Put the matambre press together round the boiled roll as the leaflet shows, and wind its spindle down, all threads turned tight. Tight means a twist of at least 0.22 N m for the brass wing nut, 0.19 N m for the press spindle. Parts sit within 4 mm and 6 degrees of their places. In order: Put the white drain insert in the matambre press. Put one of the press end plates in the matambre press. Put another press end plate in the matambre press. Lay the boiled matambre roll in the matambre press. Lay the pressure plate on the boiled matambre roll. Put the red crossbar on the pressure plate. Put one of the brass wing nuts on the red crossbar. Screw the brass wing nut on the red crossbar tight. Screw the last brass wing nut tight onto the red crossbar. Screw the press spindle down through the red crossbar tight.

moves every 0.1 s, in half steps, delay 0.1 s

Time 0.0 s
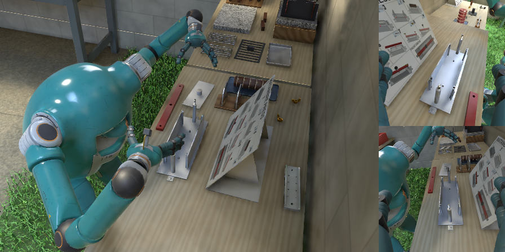C542 R479680438520527594597506478126t500425646i512574647m488574647e425727386 L511700567504535406400493494126t500575645i512426647m488426647e458733633

hold
R498492500 L500494500e518512491
R497474503500500498500e491470498 L498478500500500498500e546524476
R497456503e487448499 L499460502e562518468
R499446502498500499500e488438503 L499448502498500499500e564500467
R498446500e491438506 L498446500e560486468
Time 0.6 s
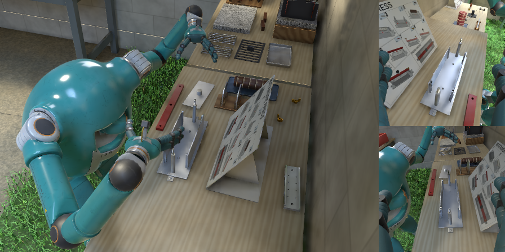C542 R478673439520527594597505478126t500425646i512574647m488574647e423721386 L510693568504534406400495494126t500575645i512426647m488426647e466736629

R498454500e488446509 L500452500e548480471
R502464500e487454514 L500460498e542478471
R505478497e484462517 L501472498502500501500e535482468
R507498494503500503500e483482515 L505492497503500503500e527494468
R505508497 L505504497e515502480
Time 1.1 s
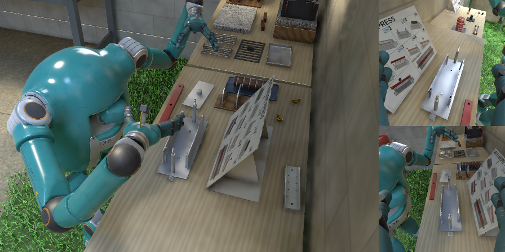C542 R478662438520527594597505478126t500425646i512574647m488574647e420706389 L510682568504534406400494494126t500575645i512426647m488426647e479732621

L501504498e507502494
Le502500501
hold
hold
hold
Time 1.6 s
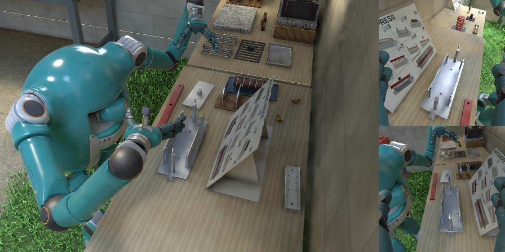C542 R479664438520526594597506478126t500425646i512574647m488574647e419706390 L511683567503534406400493494126t500575645i512426647m488426647e481732618

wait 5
B500499503
B500498511
B499496520
B498493529
B498491537
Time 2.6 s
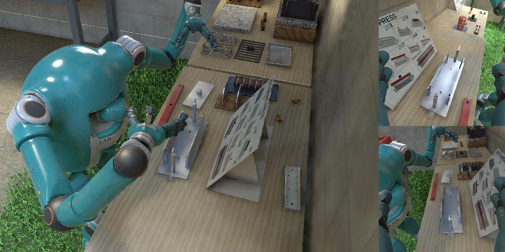C542 R482664441516526595598506482126t500425646i512574647m488574647e425706390 L508683571507534406401493490126t500575645i512426647m488426647e474732621

B498490545
B498488553
B498487559
B498486564
B498485569
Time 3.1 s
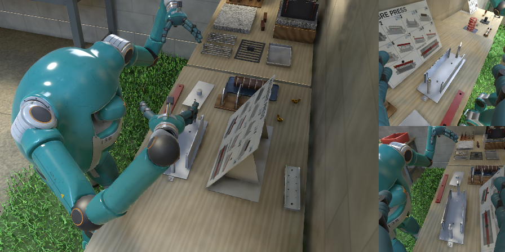C542 R489663451499526596600506499126t500425646i512574647m488574647e441706391 L493683583523534409404493473126t500575645i512426647m488426647e453732627

B498483575
B497482577
B497482580
B497482580
B498482581
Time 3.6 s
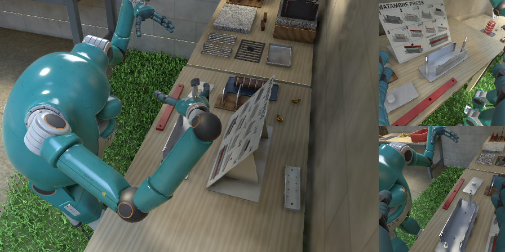C542 R498663469472526592596506527126t500425646i512574647m488574647e469706399 L464683598548534419415494447126t500575645i512426647m488426647e414732629

B498482580
B497482579
B497483575
B498484571
B498486566
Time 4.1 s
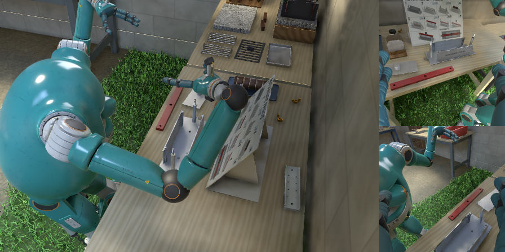C542 R501663492446526580583506555126t500425646i512574647m488574647e495706416 L430683604570534437435494424126t500575645i512426647m488426647e374732619

L502500501500500502500 B498487561
B498488555
L500500500 B498489548
B498491540
B498493533
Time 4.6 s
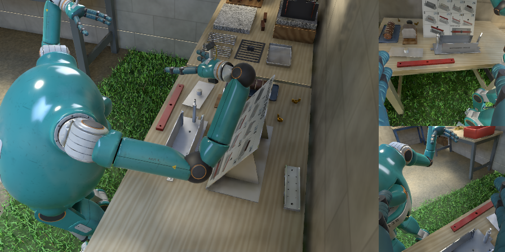C542 R500663508429526566569506572126t500425646i512574647m488574647e510706433 L406683602582535455454493412126t500575645i512426647m488426647e347732604

B499495524
B500497514
B500498506
hold
hold
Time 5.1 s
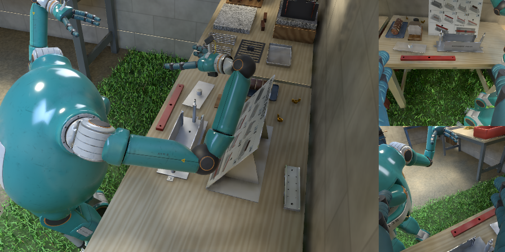C542 R498663514424526560563506577126t500425646i512574647m488574647e514706439 L397683600585535461461493408126t500575645i512426647m488426647e338732597

hold
hold
hold
hold
R504512474498506499500t500503500i500499500m500499500 L523506494500498502500t500497500i500501500m500501500e481494490
R509524444497514497500t500508503i500494502m500494502 L548514488503496505500t500492503i500506502m500506502e466488486
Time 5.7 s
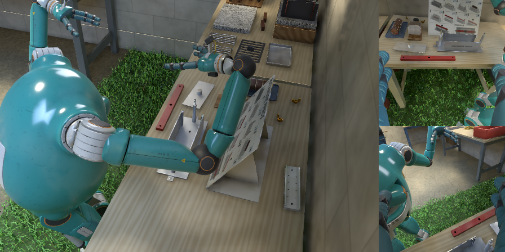C542 R498663514424526560563506577126t500425646i512574647m488574647e514706439 L397683600585535461461493408126t500575645i512426647m488426647e338732597

R514534416497520497500t500503500i500497500m500497500 L571520480506496507500t500497500i500503500m500503500e480490495
R517542403495522495500t500507499i500492499m500492499 L585524477506494507500t500493500i500508500m500508500
R517544397493524496500t500508498i500491499m500491499 L593526477504492507500t500492498i500510499m500510499
R517546395493524496500t500509499i500490499m500490499 L595528476504492509500t500491499i500510499m500510499
R516546393494524493500t500508500i500490500m500490500 L597526476506494509500t500493499i500510499m500510499
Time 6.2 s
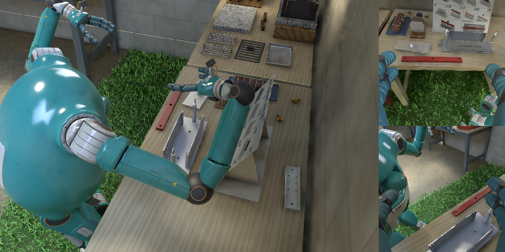C542 R503674490440532573579507562108t500437646i512562647m488562647e506715408 L419690595584543467466494406108t500563646i512438647m488438647e337728599

R516548393494524493500t500506500i500493500m500493500e440530408 L597526476506494509500t500494500
R517548395492524494500t500506500i500495500m500495500e436530419 L597526476506492507500t500494500i500505500m500505500
R519548394492526494500t500506500i500492500m500492500e434528428 L597526476506492507500t500493500i500505500m500505500
R519546396493526496500t500507500i500490500m500490500e429520429 L595526476506492507500t500498501i500507501m500507501
R522550398493524496500t500508500i500495500m500495500e422508427 L596526478506492509500t500502500i500503500m500503500
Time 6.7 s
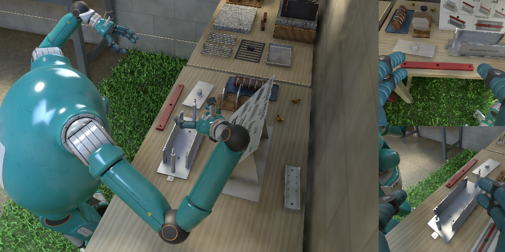C542 R508688461462540583592505540086t500447646i512551647m488551647e487723385 L446698588582551474472496404088t500553646i512448646m488448646e346718610

R531552401492526494500t500507500i500495500m500495500e419494425 L597524476506492509500t500499500
R539556408492528494500t500503500i500495500m500495500e425494439 L597524476504492507500t500493500i500505500m500505500
R549558416490530494500t500497500i500498500m500498500e433490449 L594524479504492507500t500481500i500513500m500513500
R561562423490530492500t500501500e450496467 L586522482506492507500t500499499i500498500m500498500
R571562437492530492500t500506500i500494500m500494500e472506486 L568518485505494505500t500505499
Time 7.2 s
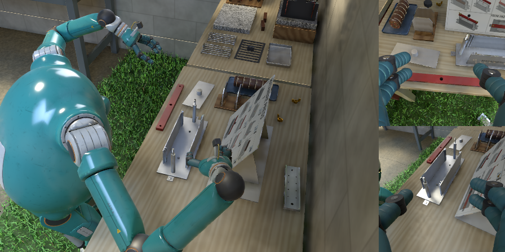C542 R517701437484546587598502517073t500453646i512544647m488544647e470722371 L469704582579559481477498403074t500547646i512455647m488455647e361702619

R578564448492530494500t500517498i500487499m500487499 L551512489503496503500
R583562461492530494500t500502500i500499500m500499500 L528506495i500497500m500497500
R590562471492530492500t500495500i500506500m500506500
R594562480492528492500
R596560486492526494500t500496500
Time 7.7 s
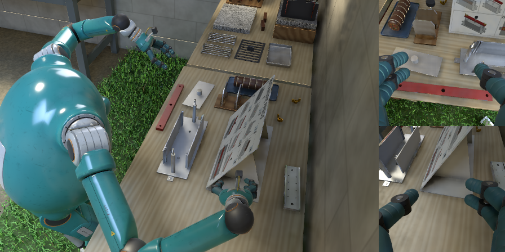C542 R540719424511552585599496490064t500459646i512540647m488540647e467724371 L480708580577562484480500402084t500551645i512450647m488450647e375701621

R597560490492528494500
R597560492492528494500
R599560500494528493500
R596556513494526493500
R585550534495520495500
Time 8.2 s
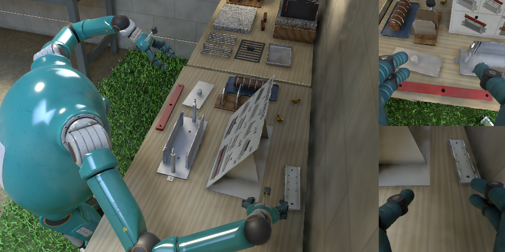C542 R569737421536556574593489464072t500455646i512544647m488544647e478727379 L480708580577561484480500402084t500551645i512450647m488450647e375701621

R572540556497514497500
R558530574497510497500
R547522587
R540516593
R536516594
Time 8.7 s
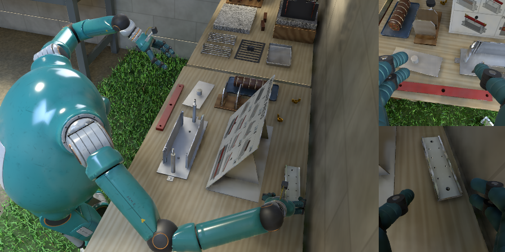C542 R586747439543558569589486456072t500455646i512544647m488544647e489730393 L480708580577561484480500402084t500551645i512450647m488450647e375701621

R534516593
R533516589
R527512574
R520508555
R511504528
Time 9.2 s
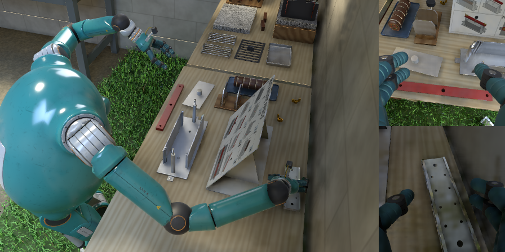C542 R595751461544558569589486456072t500455646i512544647m488544647e497730407 L480708580577561484480500402084t500551645i512450647m488450647e375701621

hold
hold
hold
R509516494502502500500
R516532490
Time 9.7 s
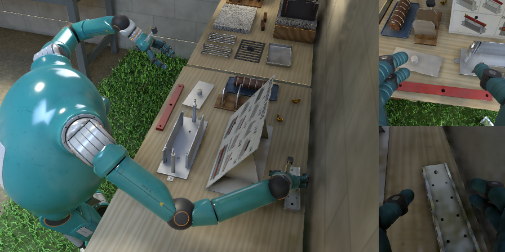C542 R596751463544558569588486456072t500455646i512544647m488544647e497730408 L480708580577561484480500402084t500551645i512450647m488450647e375701621

R514538490
R511534493
R503532497
R500530500
R500520500
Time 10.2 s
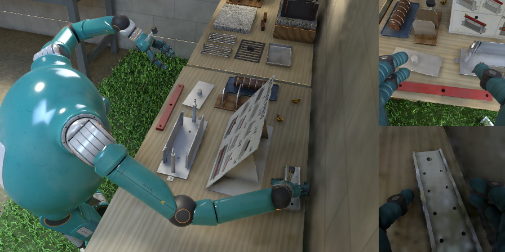C542 R599761461544557569588486455072t500455646i512544647m488544647e498731411 L480708580577561484480500402084t500551645i512450647m488450647e375701621

hold
hold
Rt500504500i500496500m500496500
Rt500512500i500488500m500488500
Rt500512500i500488500m500488500
Rt500502500i500499500m500499500
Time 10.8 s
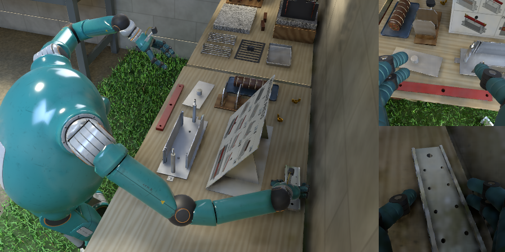C542 R599762462544557569588486455059t500461646i512537647m488538647e498732412 L480708580577561484480500402084t500551645i512450647m488450647e375701621

Rt500505499i500497499m500496499
Rt500513497i500492498m500490498
Rt500518496i500487498m500485498
hold
Rt500519495i500489498m500479496
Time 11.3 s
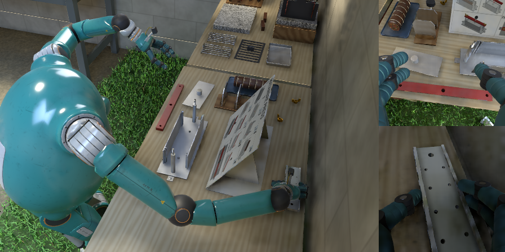C542 R599762462544557569588486455046t500467645i512525645m488537647e498732412 L480708580577561484480500402084t500551645i512450647m488450647e375701621

Rt500518496m500478496
Rt500516497i500496500m500480497
R500498500t500511498i500502501m500484498
R498484499t500508499i500505502m500485498
R495470497t500505499i500507501m500487498
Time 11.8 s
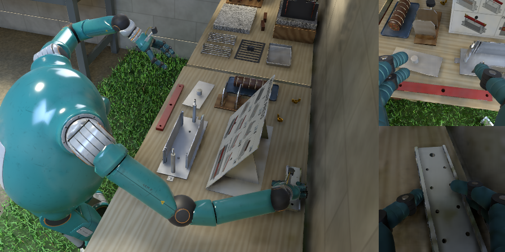C542 R598762461544557569588486455043t500468645i512520644m488538647e498732412 L480708580577561484480500402084t500551645i512450647m488450647e375701621

R490462484t500503500i500507502m500489499
R483462465t500503500i500506501m500491499
R474464447t500505499i500503500m500489498
R469464434t500507499i500500499
R467464428t500509498i500497499m500488498
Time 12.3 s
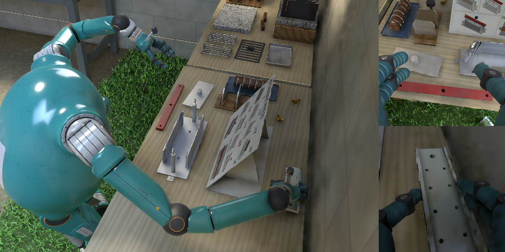C542 R594752452545557569588486455048t500466646i512527646m488536647e495731404 L480708580577561484480500402084t500551645i512450647m488450647e375701621

R467462426t500511497i500496499m500487498
R466460424t500512497
R466458424t500511498i500498500
R466450422500502500500t500509498m500488498
R464446421500504500500t500508499i500501501
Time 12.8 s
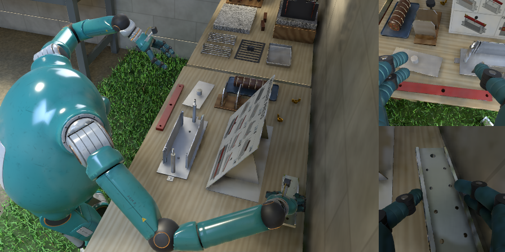C542 R584740429545557569588486454045t500467645i512523645m488536647e485727386 L480708580577561484480500402084t500551645i512450647m488450647e375701621

R459444420500504500500t500507499i500502501m500489499
R452442423500504502500
R437444439500504502500t500506499i500502500m500490499
R421448456500504500500
R406456480500504500500i500502500m500491499
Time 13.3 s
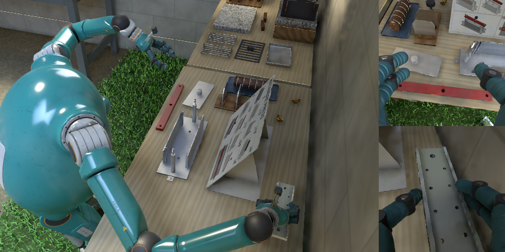C542 R570726412548557567586486451047t500467646i512526646m488536647e475723375 L480708580577561484480500402085t500551645i512450647m488450647e375701621

R400464503500504500500i500501500m500489498
R395472518t500507499i500499500m500488498
R393476527502502501500t500508498
R392478529502502501500t500509498
R394478531
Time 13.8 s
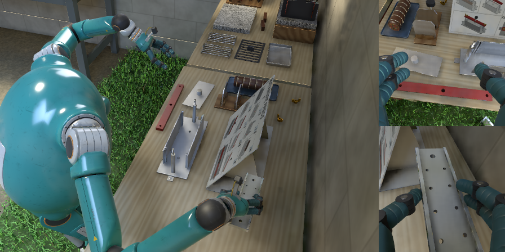C542 R539716415551557564583485447047t500467645i512526646m488536647e450728366 L480708580577561484480500402085t500551645i512450647m488450647e375701621

R398480536t500508499
R400484544502496501500
R408490560502488501500t500507499m500490499
R424498575500480500500
R444508590500472500500t500506499i500501500
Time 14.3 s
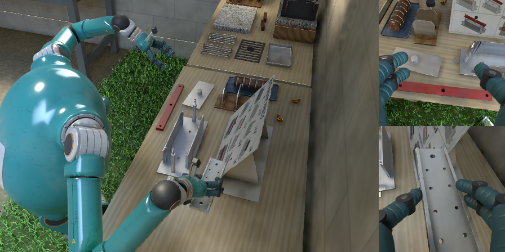C542 R516713427548557567586485451047t500466646i512525646m488536647e438731365 L480708580577561484480500402085t500551645i512450647m488450647e375701621

R463516600502464501500
R481522604502460501500e562508515
R494526607502458500500e578506522
R498526606500458500500e587500526
R500524597500460500500m500489498
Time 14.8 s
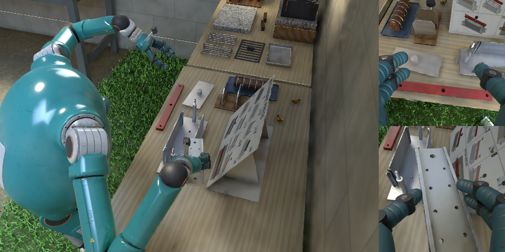C542 R508719455522557579598486483047t500466646i512526646m488536647e449732368 L480707580577561484480500402085t500551645i512450647m488450647e375701621

R499520579502468500500
R500514556502478500500
R501506531500488500500t500507498
Rt500508498
R500500500i500499500
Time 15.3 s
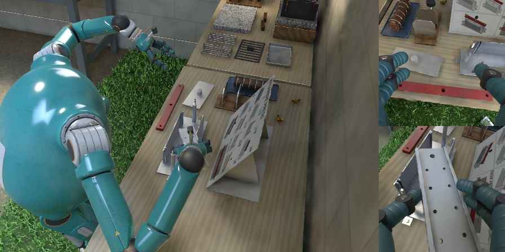C542 R508723471504557582599486505047t500466646i512526646m488535647e465731375 L480708580577561484480500402085t500551645i512450647m488450647e375701621

Rt500509498m500488498
Ri500498500 B500500499
B498500494
B494500484
Rm500489499 B490501473
Rt500508499i500501500m500490499 B487501461
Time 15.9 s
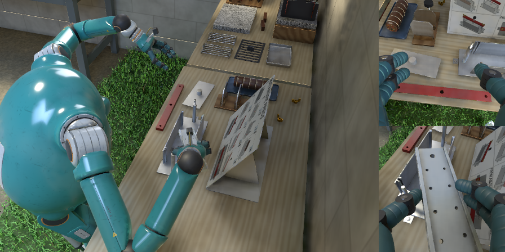C542 R506723466507557582599486502046t500466645i512524646m488535647e458731371 L482708577577561482477500403085t500551645i512450647m488450647e379701621

Rt500507499i500502500 B484501451
Rt500506499m500490498 B480501442
B477502435
Rm500489498 B476502430
Rt500508499i500499500m500488498 B475502427
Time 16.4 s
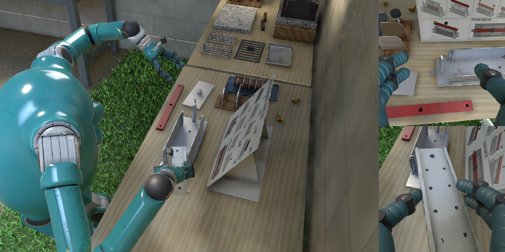C542 R493723443522557579598486484047t500466645i512526646m488536647e430731358 L489708555572562468459500409085t500551645i512450647m488450647e395701618

B474502423
Rt500509498 B474503422
B474503423
Rt500508499m500489499 B475502427
R500500502t500507499m500490499 B477502432
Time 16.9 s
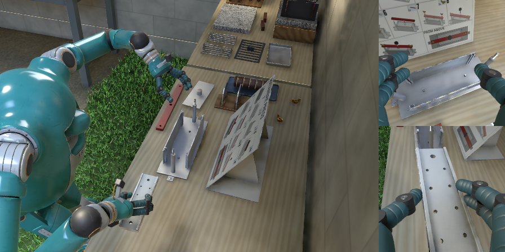C542 R463723412543557570589486456046t500467645i512525646m488536647e380731349 L492707521560561449435500424085t500551645i512450647m488450647e420701608

Ri500501500 B479501438
Rt500506499 B481501445
Rm500490498 L500500500 B484501454
Ri500501500 B488501465
Rm500489498 B492500476
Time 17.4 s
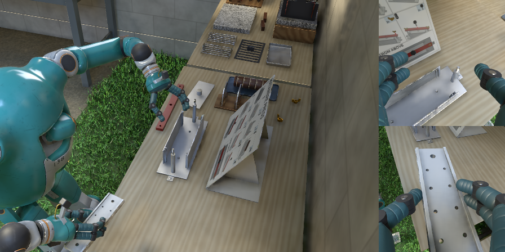C542 R435723395558557558577486438047t500466646i512526646m488536647e340731352 L488707494547561437420500441085t500551645i512450647m488450647e438701596

B496500488
Rt500508498i500499500
Rm500489498
hold
hold
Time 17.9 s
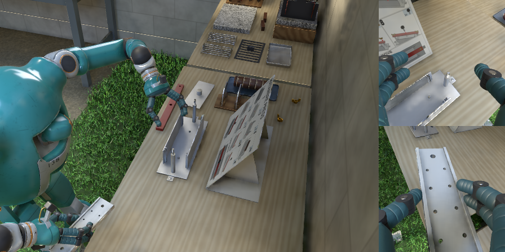C542 R430723392560557555574486434047t500466646i512526646m488535647e332731354 L487708489544561434417500444085t500551645i512450647m488450647e441701593

hold
R520512515500496500500
R543526530500494498500
R561538545500492498500
R571544552501488496500
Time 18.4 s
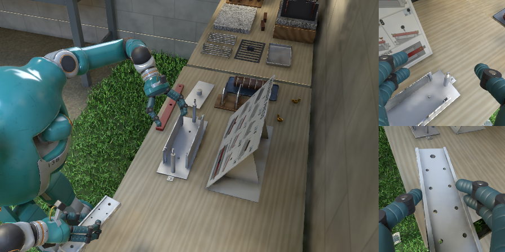C542 R438728398558557558576485437047t500466645i512526646m488535647e340733353 L487708489544561434417500444085t500551645i512450647m488450647e441701593

R579546559501488496500
R579548559499488496500e584532522
R579550559499488496500e584534530
R579550559499488496500
R579550559499488496500
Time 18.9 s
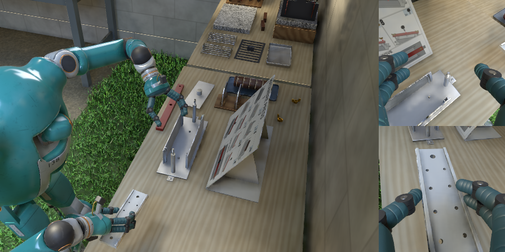C542 R459742414552555565583483447047t500466645i512526646m488535647e362741359 L487708489544561435417500444085t500551645i512450647m488450647e441701593

R578550557499490496500
R570552550499490496500
R558550543500492498500
R538550528500496498500
R518548514
